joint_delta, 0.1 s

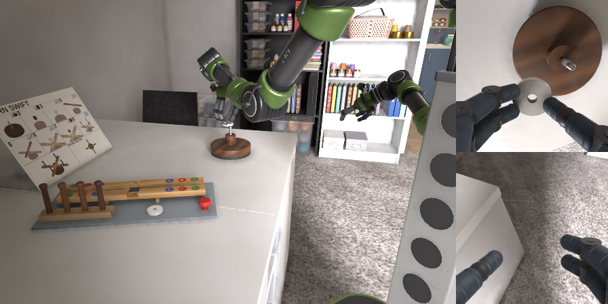R joints 31 -16 126 51 -82 63, 482 -330 146, 68 -18 -71, -26 -97 0, 59, tips 0 -39 145, 12 37 146, -12 37 146. L joints -1 35 75 40 -97 113, 675 140 162, -1 -1 -100, 21 -98 1, 23, tips 0 20 145, 12 -20 147, -12 -20 147. Torso joints 588. Base. Camera -390 728 511, 81 -45 -37, -49 -87 -1

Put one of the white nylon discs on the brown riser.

R501499500502500499501t500500500i500500500m500500500 L481536436503520475485t500486495i500512496m500512496 B500500500
